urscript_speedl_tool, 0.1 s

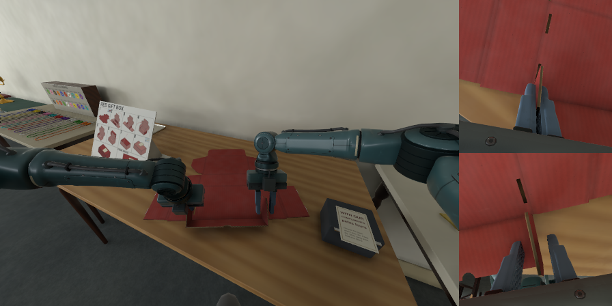R 110 402 315, 0 92 -38, 100 0 2, 30. L -125 402 325, -1 92 39, 100 0 2, 2. Base. Camera 1243, 0 53 85, 100 0 0

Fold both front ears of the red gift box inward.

speedl(in_tool([0.003, -0.001, -0.013, 0.00, 0.00, 0.00]), a=5) # right
rq_move(185) # right
speedl(in_tool([0.000, 0.000, 0.000, 0.00, 0.00, 0.00]), a=5) # left
rq_move(255) # left
set_base([0.000, 0.000, 0.00])
